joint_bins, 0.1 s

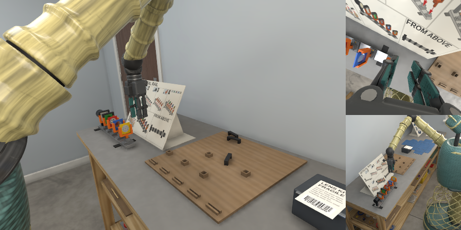R joints 130 18 46 105 -54 -57 75, 699 -4 1020, 0 0 -100, -24 -97 0, 35. Torso joints 638. Base. Camera -7 -617 1284, 81 50 -30, 50 -86 -8

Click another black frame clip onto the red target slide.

130 136 125 133 124 127 123 81 128 128 128 128
